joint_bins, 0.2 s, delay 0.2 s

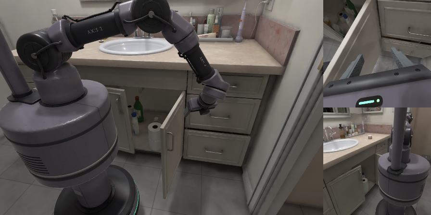R joints 70 68 78 -117 -63 59, 347 -421 548, 50 33 -80, 55 -83 0, 79. Torso joints 12. Camera -365 -531 1043, 78 31 -55, 35 -94 -3

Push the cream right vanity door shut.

129 131 129 129 128 121 183 128
